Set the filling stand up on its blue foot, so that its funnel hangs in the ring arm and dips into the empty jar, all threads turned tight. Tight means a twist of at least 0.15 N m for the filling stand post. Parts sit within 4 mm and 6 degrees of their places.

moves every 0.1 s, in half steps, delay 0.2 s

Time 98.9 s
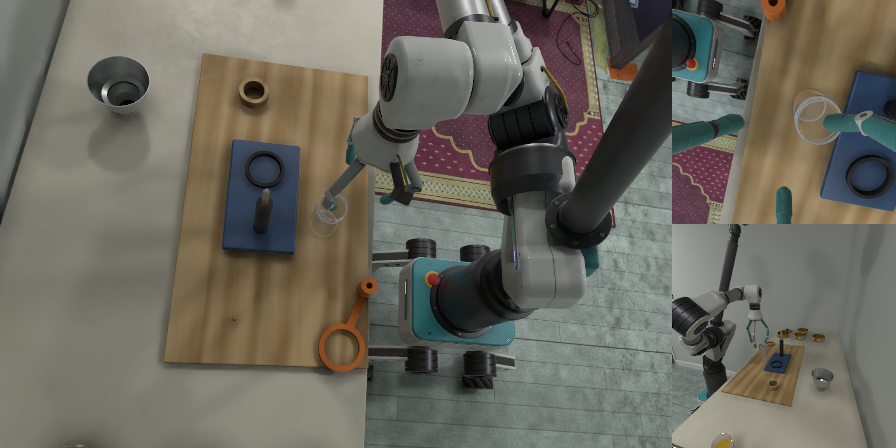C568 R541673323501600500406500534081t500453700i541523699m459523699e558614410

R494560493t500505500e485528509
R502542496t500505500i496498500m504497500e493518508
Rt500502500m503498500
Rt500507499i491495499m509495499
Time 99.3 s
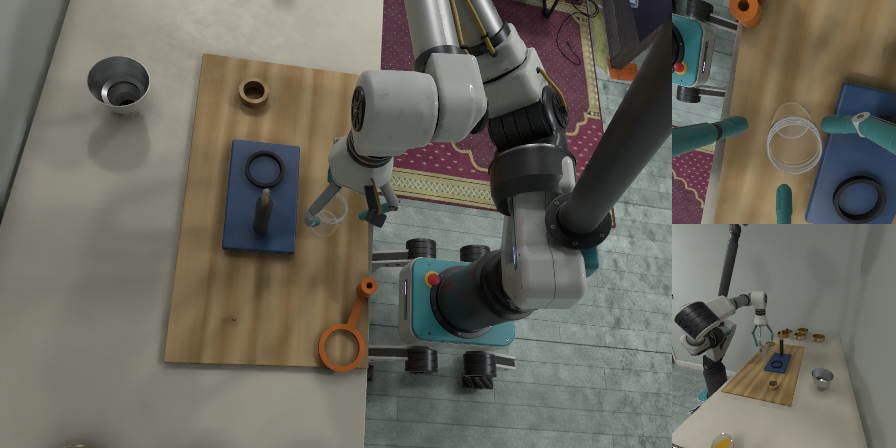C568 R537683321500600500406500534073t500458700i537522699m463522700e554618410

Rt500501500i499499500m501499500
R501500498i500500501
Ri503501500
Rt500503500i497498500m503499500
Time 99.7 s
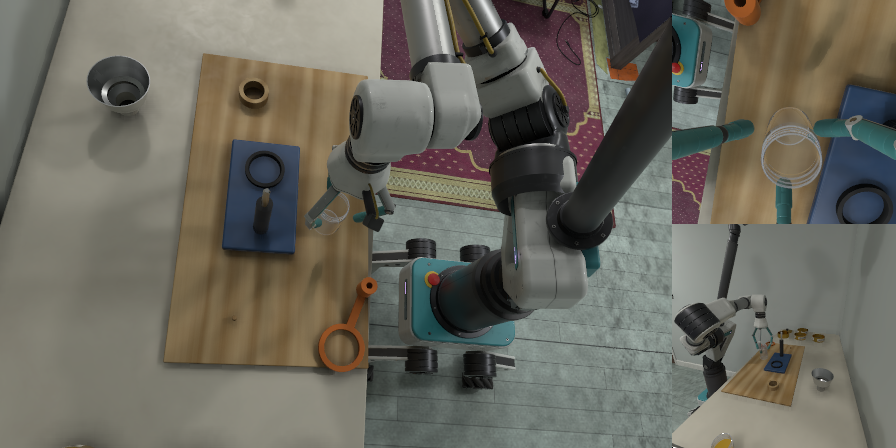C568 R537685321500600500406500534062t500462699i532519699m468518699e554618410

R497498497t500505500i495497500m505498500
R493498495t500505500
R493498495t500505500i496498500m504497500
Rt500505500i495498500m504497500
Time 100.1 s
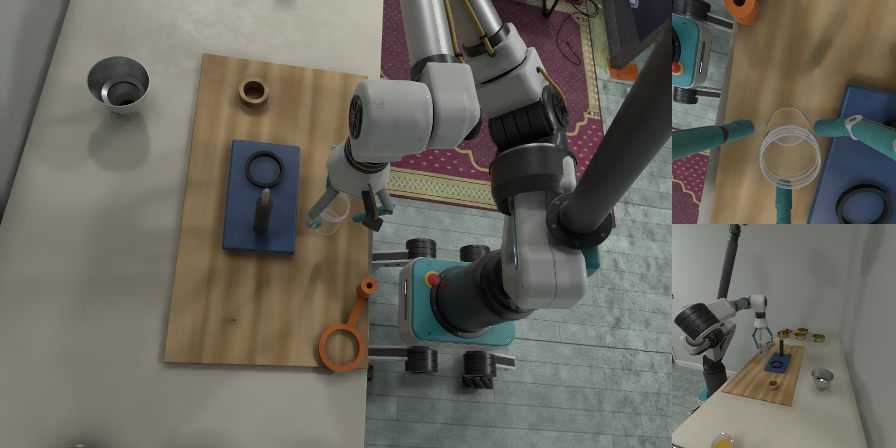C568 R537685321500600500406500534058t500465700i530517700m469518700e554618410

Rt500505500i495497500m504497500
Rt500505500i495497500m505498500
Rt500501500i499499500m501500500
Rt500506498i492495498m508496498
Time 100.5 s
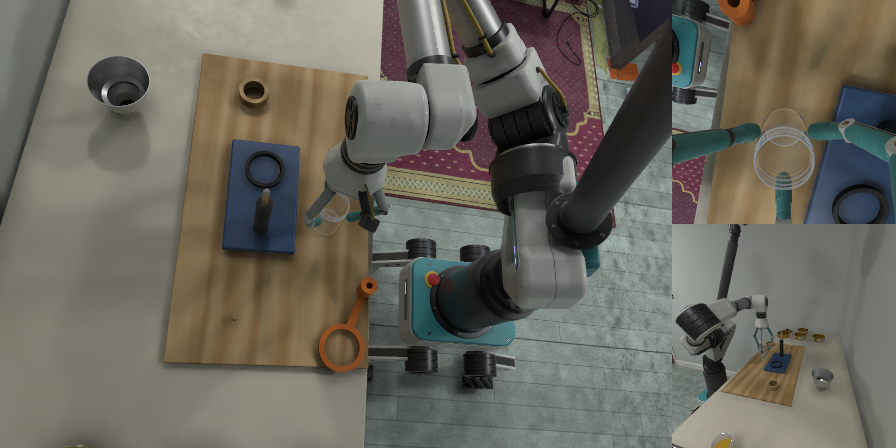C568 R536685321500600500406500534048t500470700i526515700m473515700e554618409

R501494498t500511497i485491496m514492496
R501472498t500515496i481489494m518489494
R498446499
R489418506t500513497
R474406517
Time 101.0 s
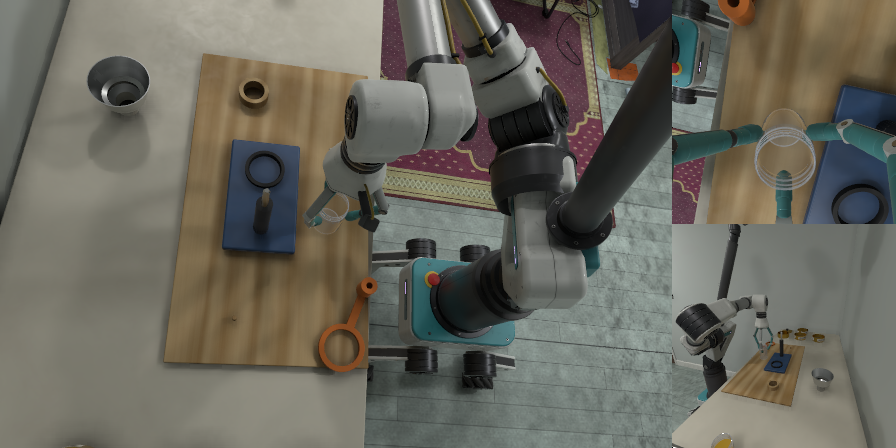C568 R536684321500600500406500534045t500472699i525515700m475514699e554618409

R450418538
R426442554
R404476571e501532530
R391504581e495546535
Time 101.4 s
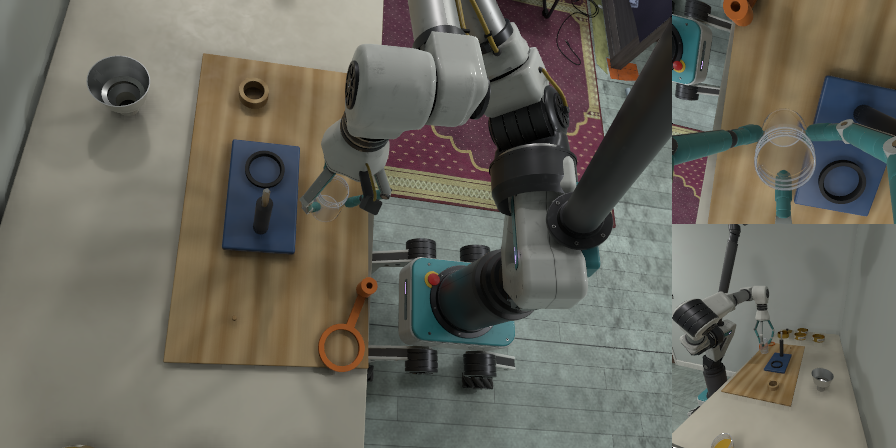C568 R533672323500600500406500534045t500472699i525515700m475514699e556615409

R396524581e495548535
R411534570e491548529
R437540548e491542522
R463538526m518491495e491534516
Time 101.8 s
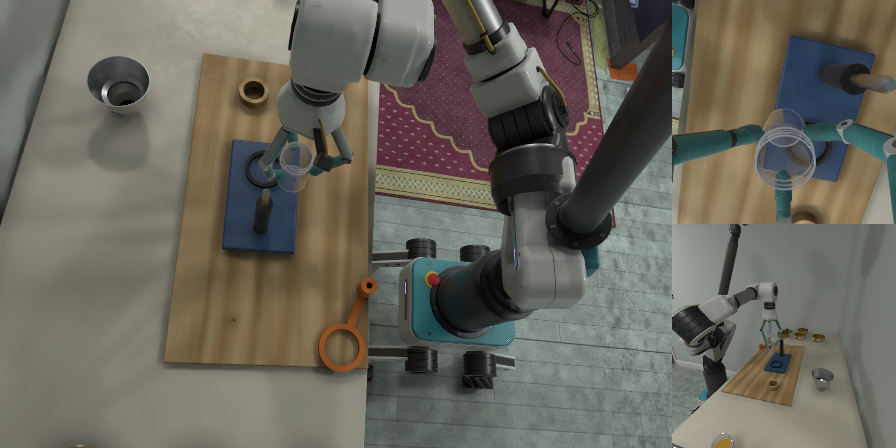C568 R515671336501600499406501534045t500472699i525515700m475514699e556622415

R483528510e494520509
hold
hold
hold
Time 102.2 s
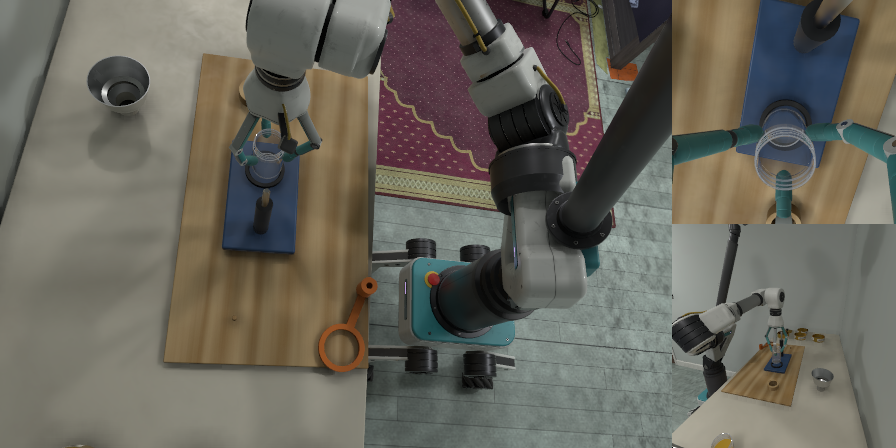C568 R509677341500600500406500534045t500472699i525515700m475514699e555625417

hold
R503498499
hold
R503500499
R502502496
R502506496
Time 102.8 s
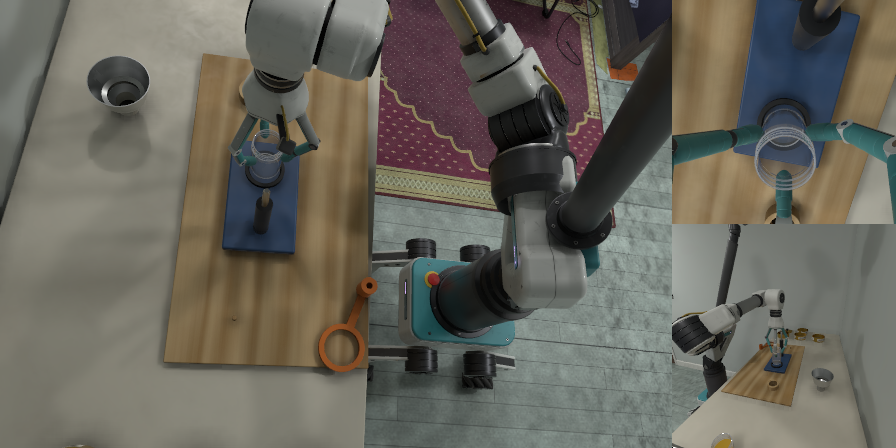C568 R509677341500600500406500534045t500472699i525515700m475514699e555625417

R502508496
R503510499
R503510499
R503510499
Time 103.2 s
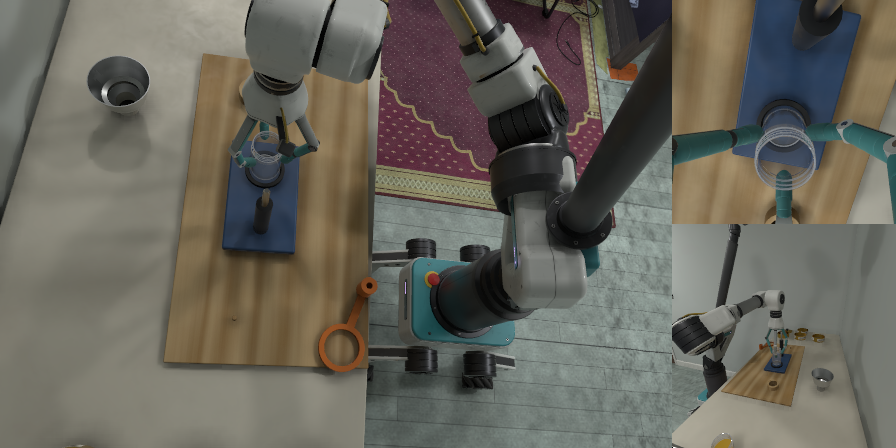C568 R509679341500600500406500534045t500472699i525515700m475514699e555626417

R502510496
R502510496
R502510496
R503508499
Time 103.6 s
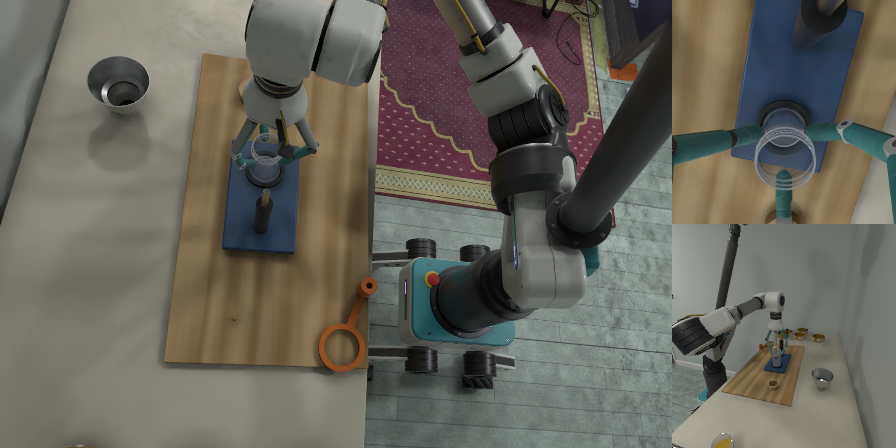C568 R509680341500600500406500534045t500472699i525515700m475514699e555627418

R503504499
R501498498
hold
hold
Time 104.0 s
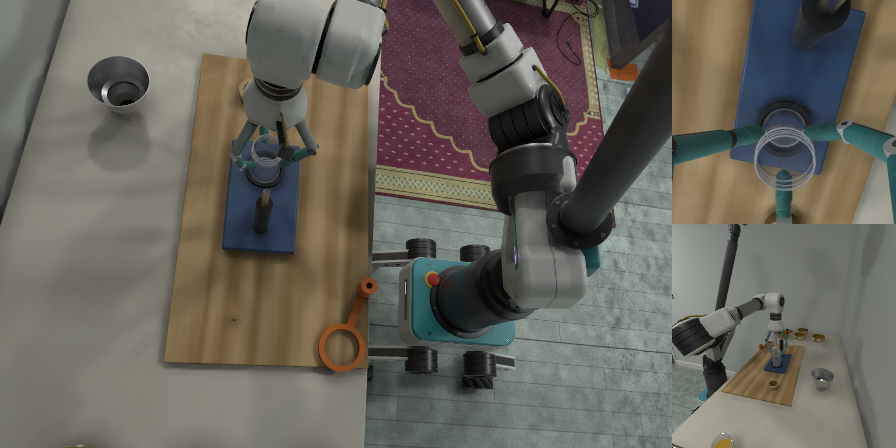C568 R509681341500600500406500534045t500472699i525515699m475514699e555627418

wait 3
R503498499t500508498i488493496m511494497
Rt500502500i497498500m503499500
Rt500499500i501500500m499500500
Rt500499500i501501500m499501500
Rt500498500i501501500m498501500
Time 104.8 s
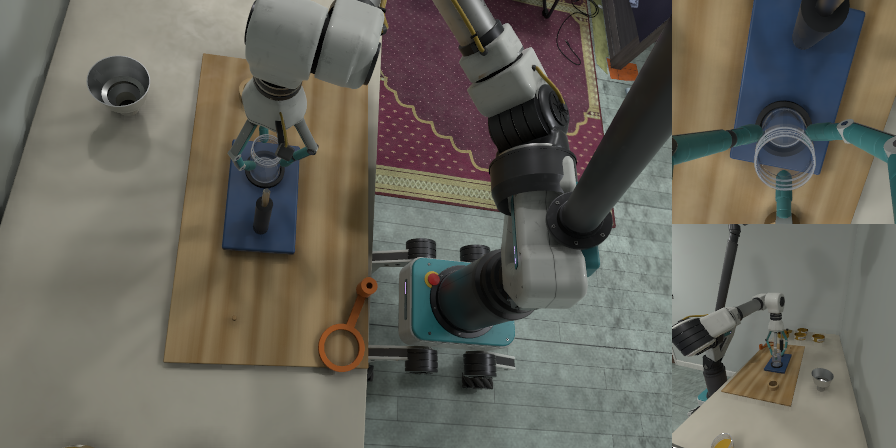C568 R509681341500600500406500534046t500471699i526515699m475515699e555627418

Rt500498500i502501500m498501500
Rt500495500i504503500m496502500
Ri504502500
Rm497502500
Rt500499500
Rt500499500
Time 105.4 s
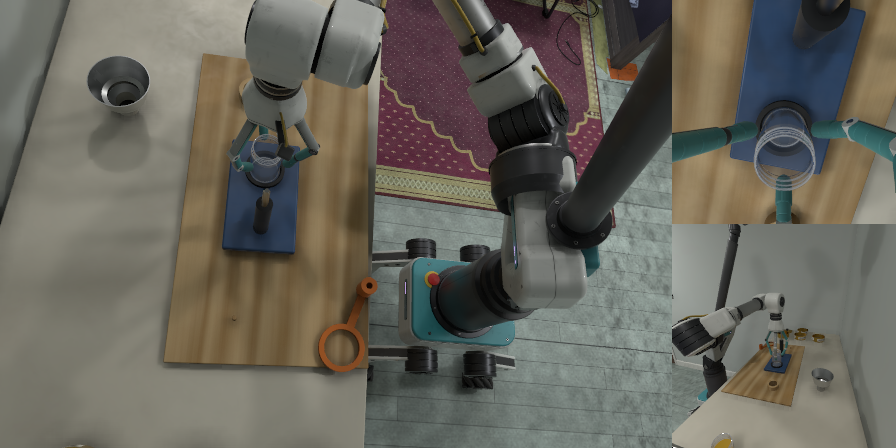C568 R509681341500600500406500534058t500465699i531518700m469518699e555627418

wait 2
R503470497500488500500t500503500i498499500m502499500
R503440497500474500500t500504500i494497499m505497499
R506400491500456500500t500501500i498499500m502499500
R512380487500444500500t500503499i495497499m504498499e508450471
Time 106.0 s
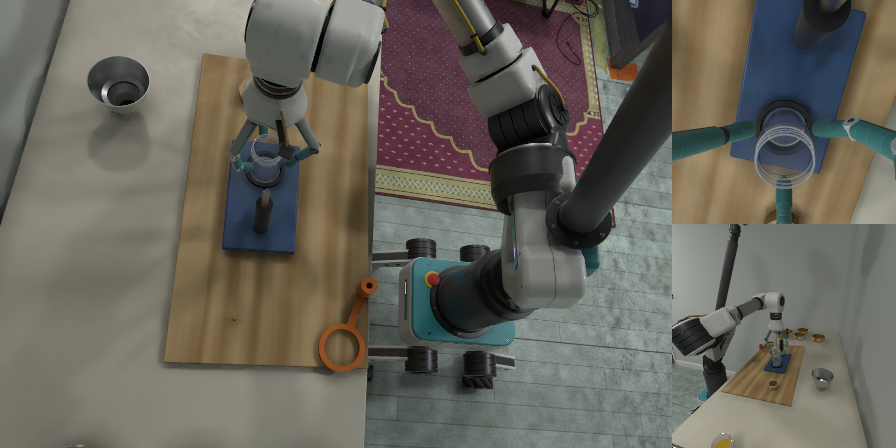C568 R509678341500600500405500530055t500467699i529517700m470517699e555627417

R521388476500438500500t500499500i502501500m499501500e512440466
R533412462500434500500e507450466
R551456443500422500500t500499501m498501501e494476472
R565496425500410500500
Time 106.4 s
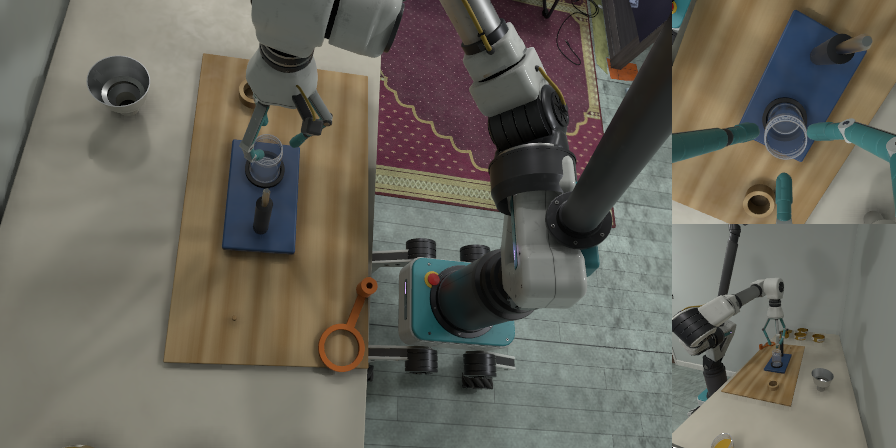C568 R511662339500600500400500500053t500467699i528516699m472516699e556618413

R583530407500400500500
R598550391500394500500
R607562381501392498500
R611568377501392498500e444522432
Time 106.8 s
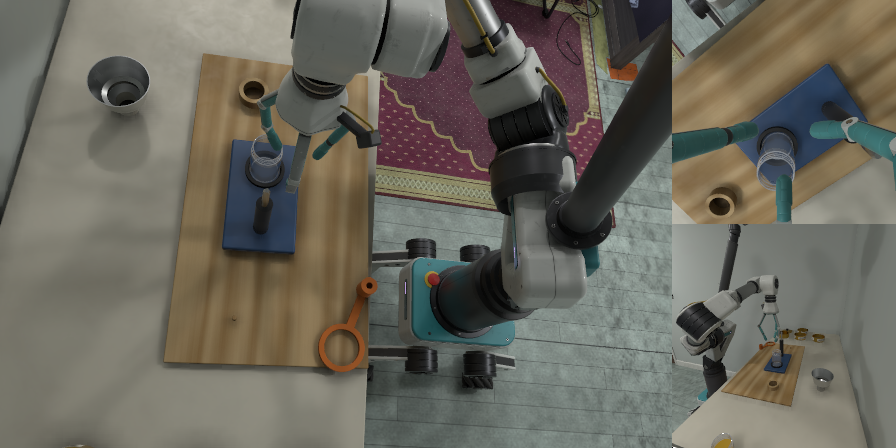C568 R522663326499600500412499452054t500467700i529517699m471517700e552618407

R611570375501392498500
R611570377499394497500
R605566385499400497500
R594558398499410497500
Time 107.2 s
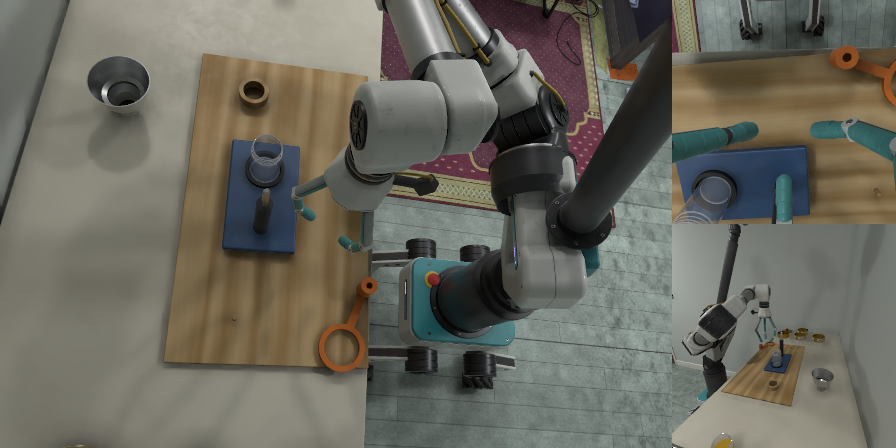C568 R536673309499600501447501415054t500467700i529517699m471517700e545620399

R577546417498428499500
R557534439498446499500
R535520462498466499500
R519510480
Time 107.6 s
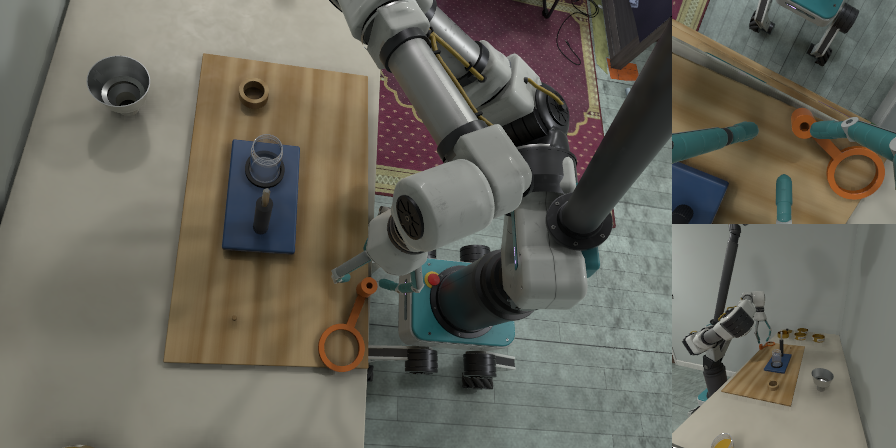C568 R551683293500600501494501400054t500467700i529517699m471517700e536625381

hold
hold
hold
hold
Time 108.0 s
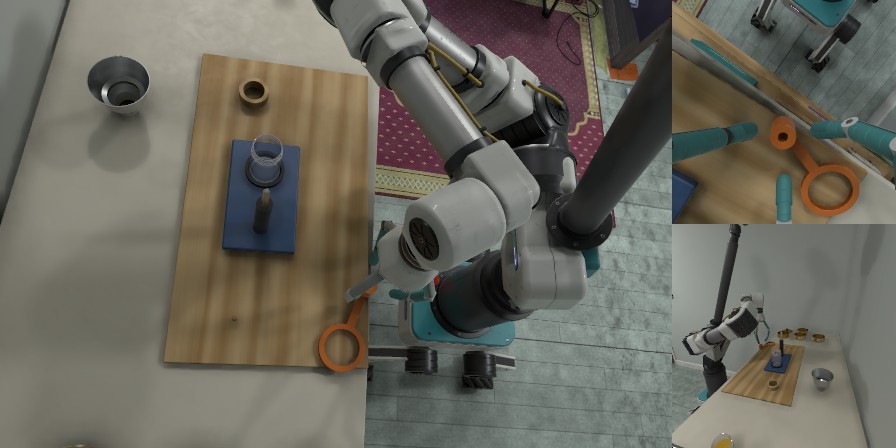C568 R553684290500600500502500400054t500467700i529517699m471517700e535626378

R503520499
R503542499500498500500t500503500i498499500m502499500
R500556500t500505500i496498500m504497500
R500554500t500505500m504497500e489530511
R501536498t500503500i496498500m504498500
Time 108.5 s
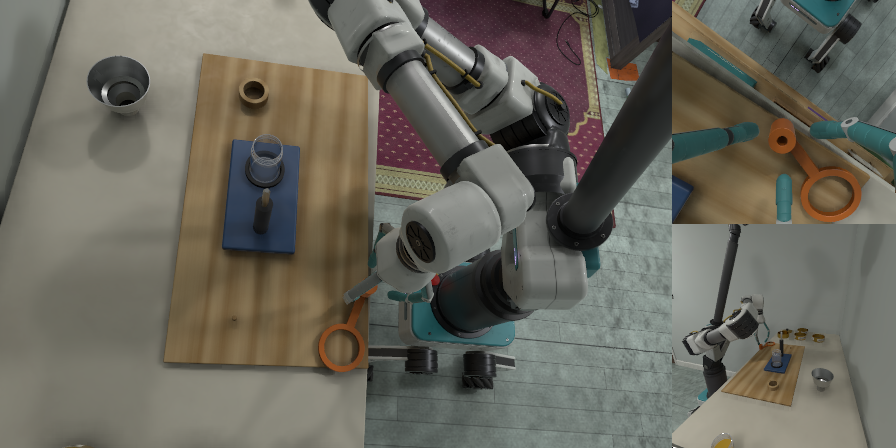C568 R553689291500600500503500400050t500470700i527516699m473516700e533629378

R503520499t500504499i497498499m504498499
Rt500510498i489493498m511494497
Rt500502500i499499500m502499500
Rt500496501i502501501m497501501
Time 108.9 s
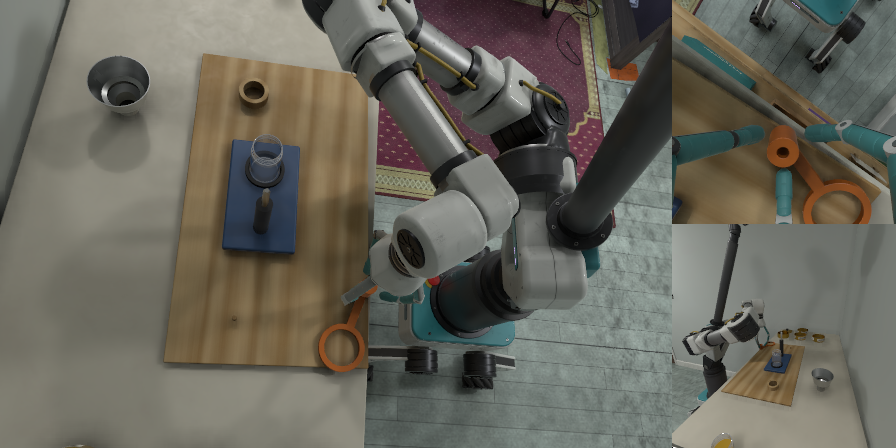C568 R553693291500600500503500400040t500474699i523514699m477513699e533630379

Rt500494501
Rt500503501i499499501m502499501
Rt500505500i497498500
Rt500505500i496498500
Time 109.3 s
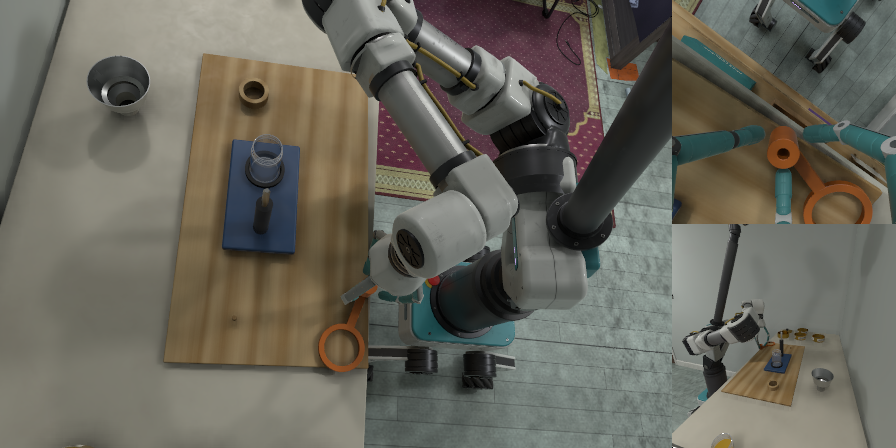C568 R553694291500600500503500400039t500475700i523513699m477513699e533631379

Rt500506500i496498500m505497500
Ri496498500m505497500
Rt500506500i496498500m505497500
Rt500500499i496498500m501500499
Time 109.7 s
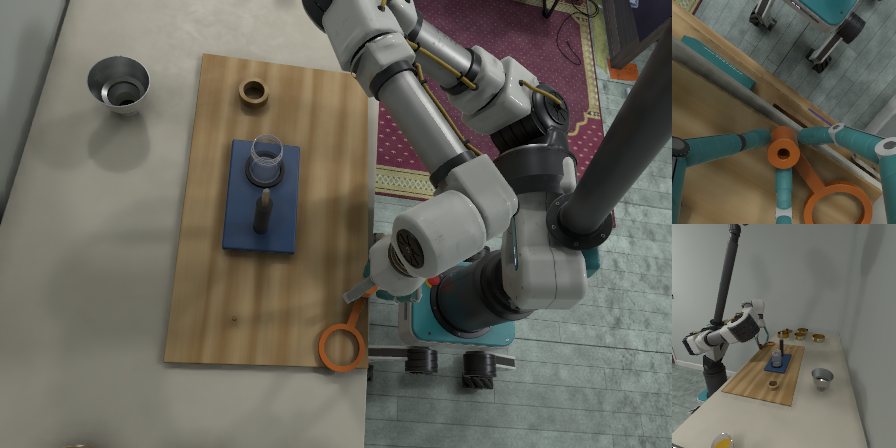C568 R553694291500600500503500400026t500482700i517510699m483510700e533631379

Rt500505498i495497498m507496497
Rt500513496i487492495m516490494
Rt500519494i480488492m523486491
Rt500515495i484490494m519489493
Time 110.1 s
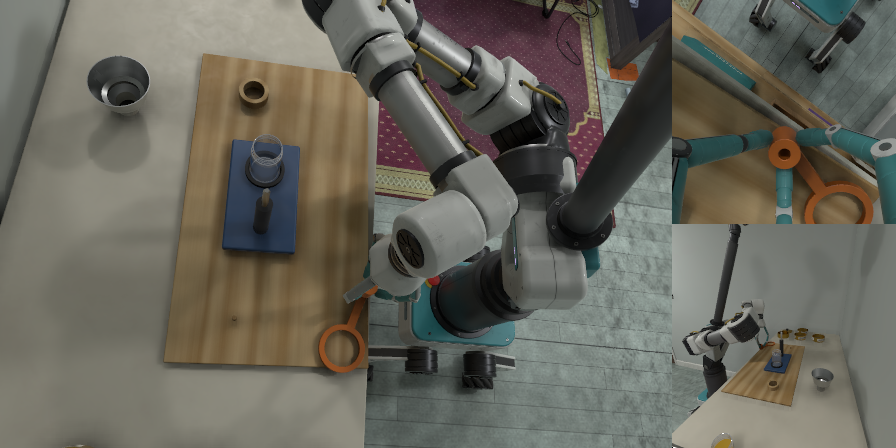C568 R553694291500600500503500400023t500483699i516509699m484510700e533631379

Rm518488493
Rm517488493
Ri483491493
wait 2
R501472498
R501442498
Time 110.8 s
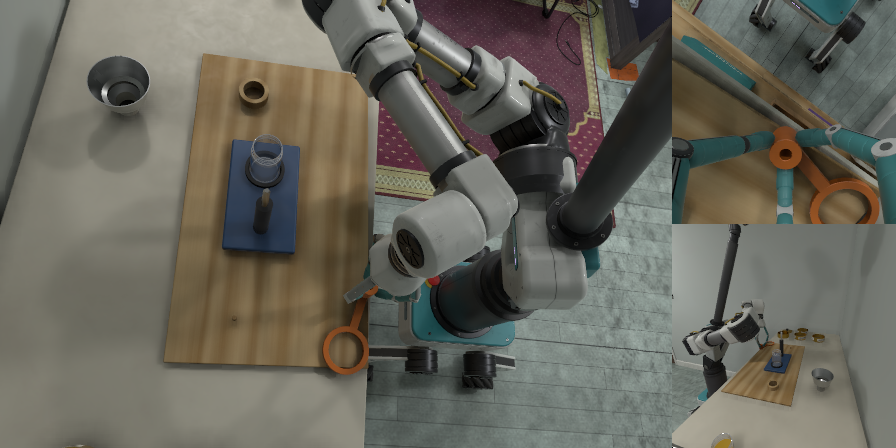C568 R553694291500600500503500400022t500484699i516509699m485510699e533631379

R501400498
R497368501
R487346505e541426506
R476338512500502500500e556410516
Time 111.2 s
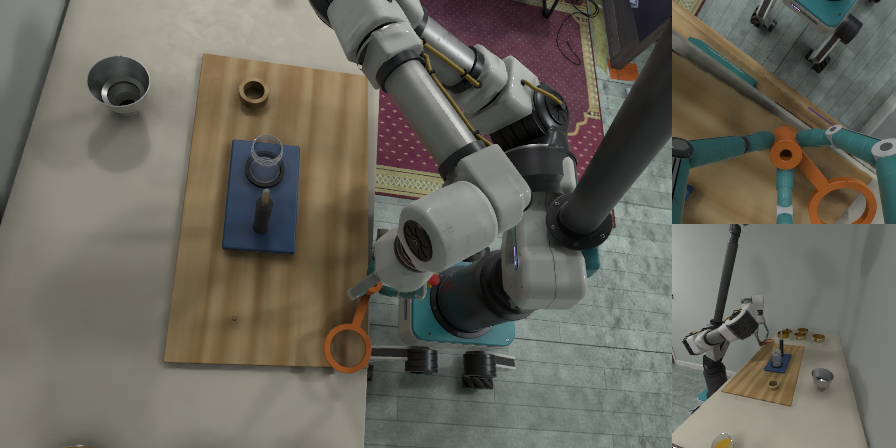C568 R552682291500600500503500400022t500484699i516510699m485510699e535625379

R465350518500518500500e559414520
R456368523500538500500e556426523
R453398524502572501500
R452426523502600501500
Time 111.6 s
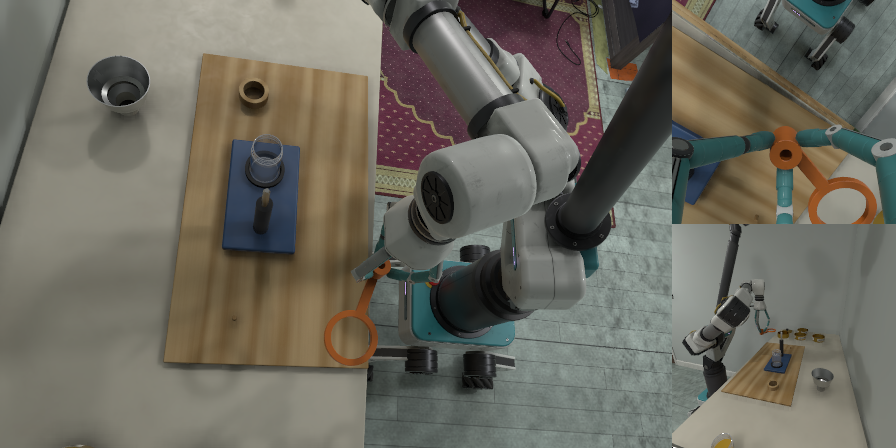C568 R548661293500600500498500400022t500484699i516510699m485510699e542615380

R453444524502622501500e543458522
R452454523499630502500e543460522
R446462527499634502500t500515495i481489492m520486491e544462520
R443466529499636502500t500517494i478488491m522484490e546460519
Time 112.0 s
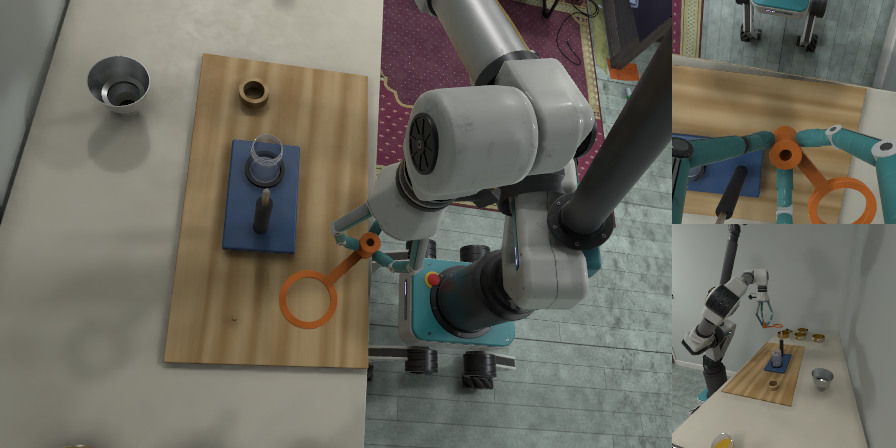C568 R541650297500600500450500414022t500484699i516510699m485510699e550605383

R439472533501636503500t500519494i476486490m525483489e537470515
R434476534501636503500e525482512
R434482534499636502500e505498509
R438484531499636502500
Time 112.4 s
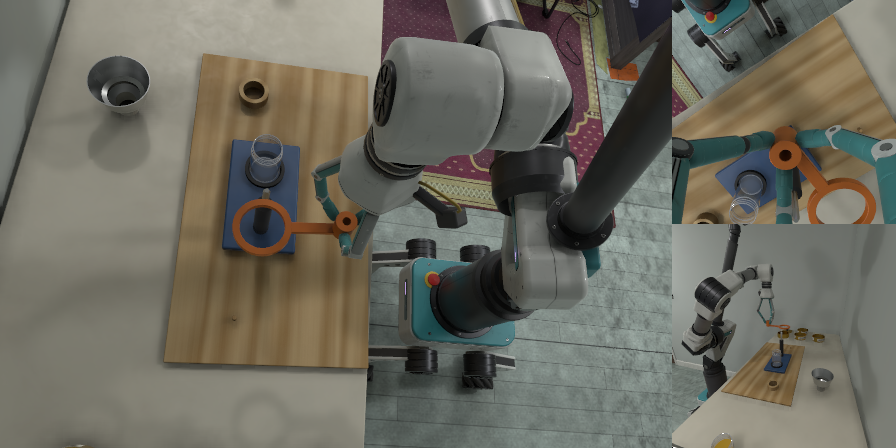C568 R531644303500600500403500477021t500484699i515510699m485509699e558598386

R445486529499636502500e500502506
R451488525501636503500e506496502
R456492523502636501500e495506502
R457496521500630500500e497502501
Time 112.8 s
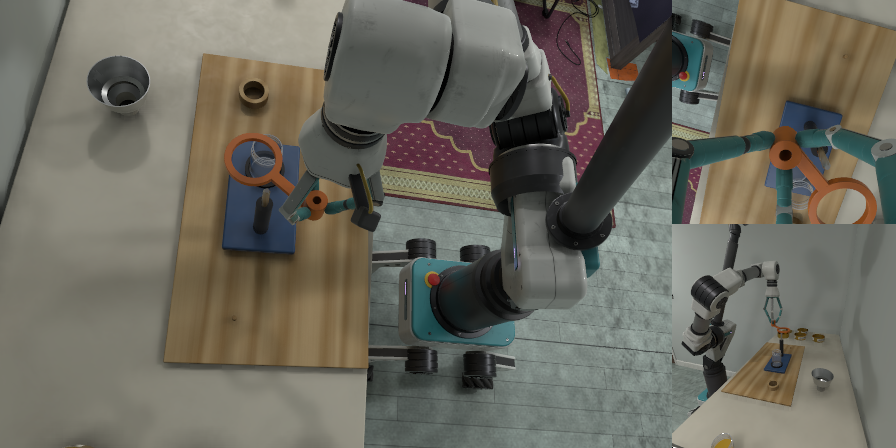C568 R522643307500600499408500539021t500484699i515509699m485509699e559597386

R449500525500606500500
R440506530499576502500
R446518526501548503500
R460528518501528503500t500515495i480488492m521486491
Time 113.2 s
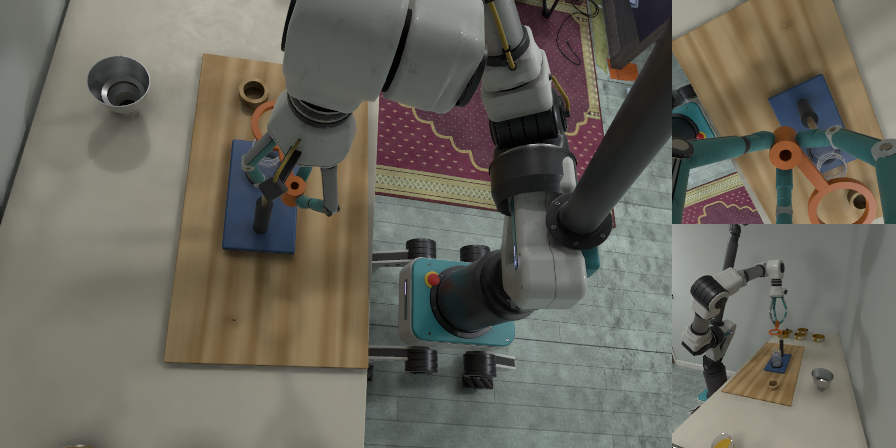C568 R513642312500600499454501589021t500484699i515509699m485509699e559597387

R479524509502516501500t500512496i484490494m518488493
R494514504
hold
Rt500513496
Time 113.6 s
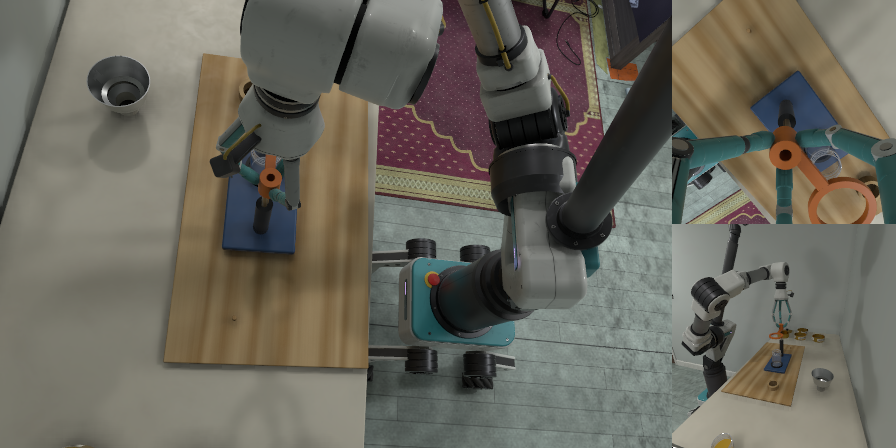C568 R508646315500600500466500594022t500484699i516509699m485509699e557599388

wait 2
R502498496
R499500497505498498500
R497504497506498496500
R499506497
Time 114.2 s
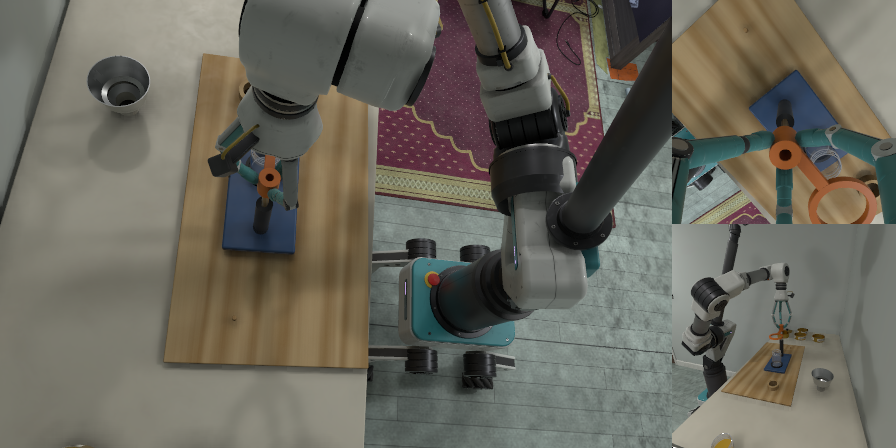C568 R508647315500600500466500594022t500484699i516509699m485509699e557599388

R501508498
R503508499
R503510497
R502512496
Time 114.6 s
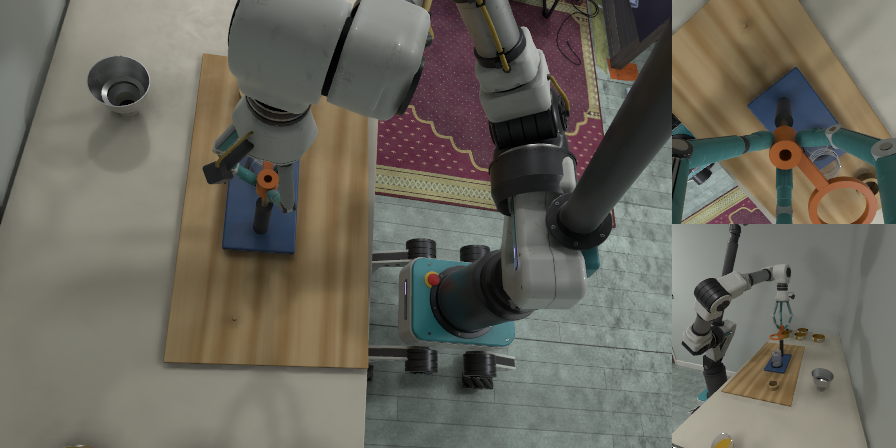C568 R508648315502600502466498594022t500484699i516509699m485509699e556599386

R502512496
R503510499i483491493m517488493
R503508499
hold
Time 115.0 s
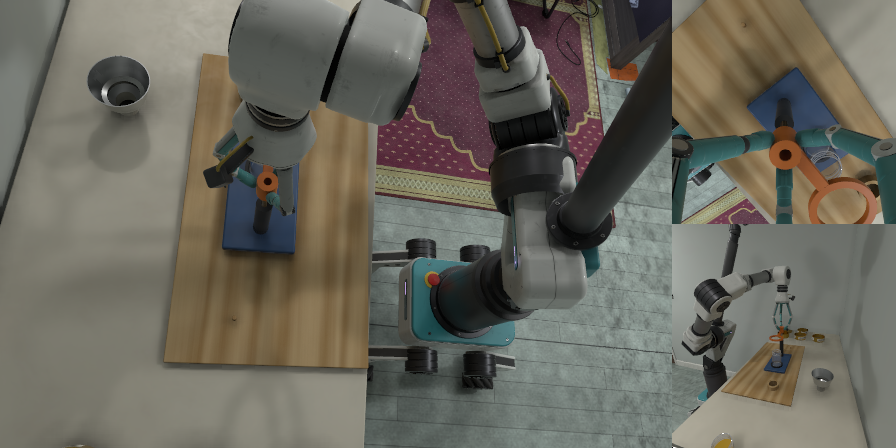C568 R508650315502600503466498594022t500484699i516509699m485509699e556600387

hold
hold
hold
R502514496500498500500
R502530496
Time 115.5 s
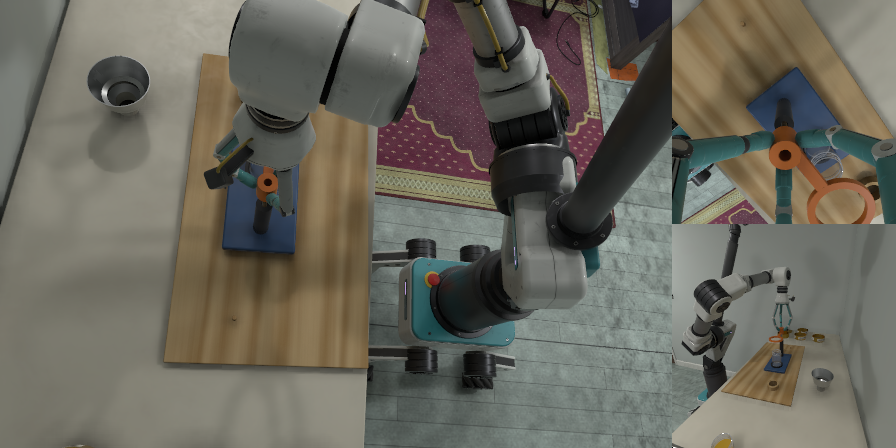C568 R508651315502600502466498594022t500484699i515509699m484509699e556600387

R501546498
R503550499500498500500e490518515
R503546499
R503538499500498500500
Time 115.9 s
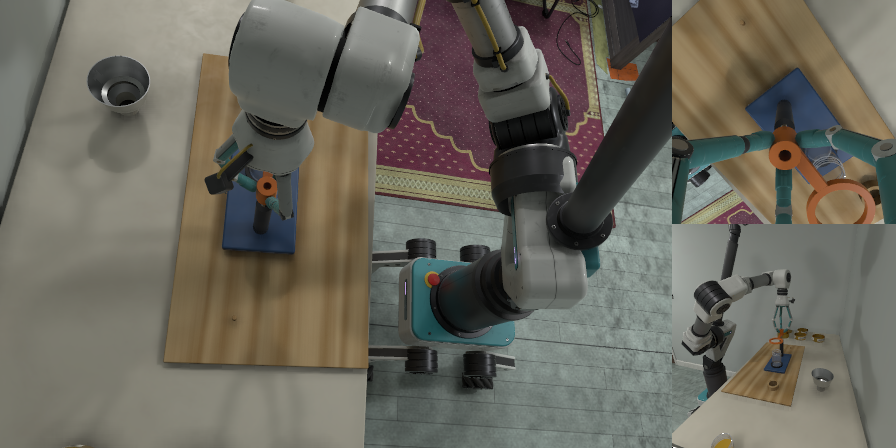C568 R508655315502600502465498594022t500484699i515510698m484509699e555602388

R503524499
hold
hold
Ri484490494m519489493
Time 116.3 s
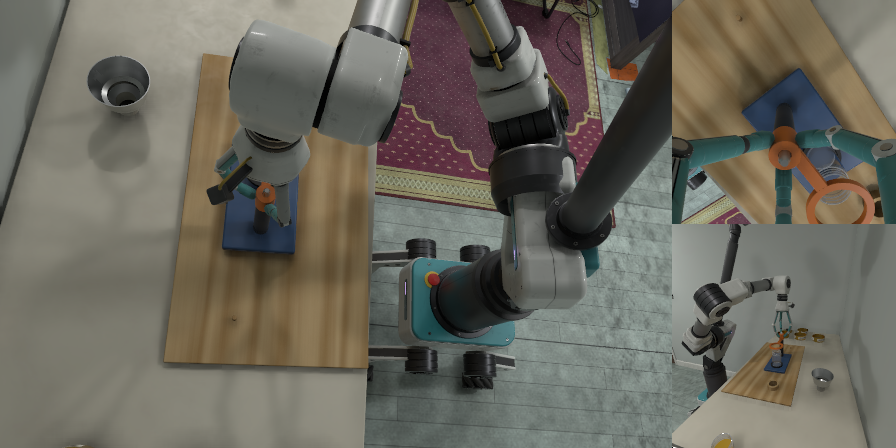C568 R508661315502600502464498593022t500484699i515510698m484509699e554604390

hold
hold
Rt500506498i492495497m509494497
Rt500499500i499500500m500499500
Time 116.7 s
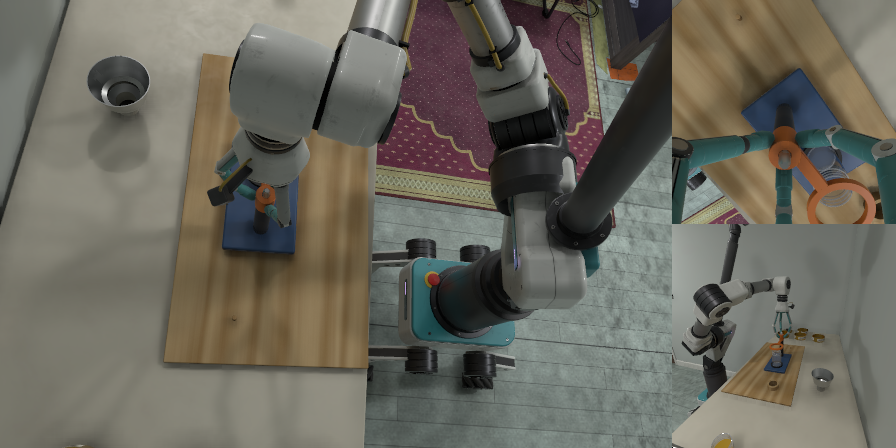C568 R508662315502600502464499593022t500484699i515509699m484509699e554604390

Ri501501500m499500500
Rt500499500i501501500m498501500
Rt500498500i501501500m498501500
Rt500497500i502501500m498501500
R502498496t500494500i505503500m496502500
Ri504502500
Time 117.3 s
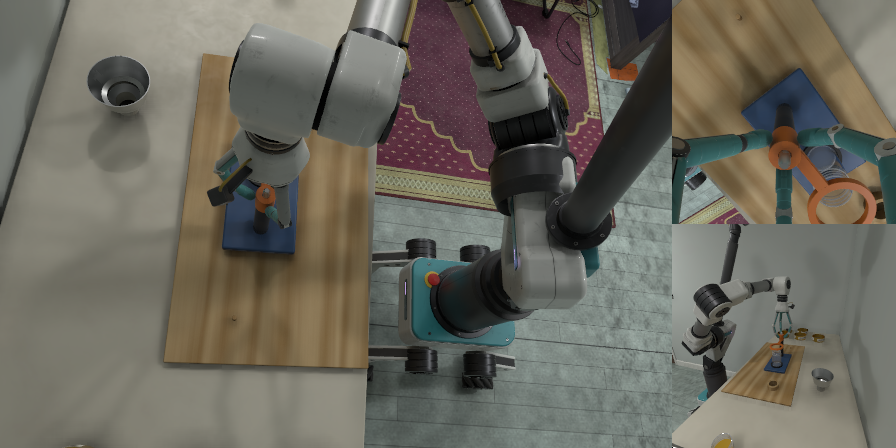C568 R508662315502600502464498593028t500481699i517511699m482511700e554604390

hold
hold
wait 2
R503474499t500494500i505503500m495503499
R503450499t500488500i510505500m490506499
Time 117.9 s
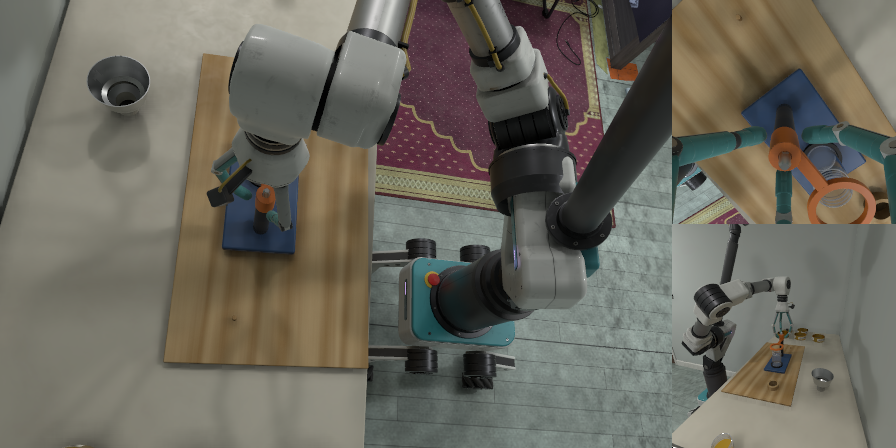C568 R508662315502600502464498593037t500475699i521513699m478512700e554604390

R500430500t500484500i514508501m486508500
R493428506t500483500i515508500m485509500
R476446522t500483500i515509500m485509500
R455468542t500483500i515509500m485509500e495506502
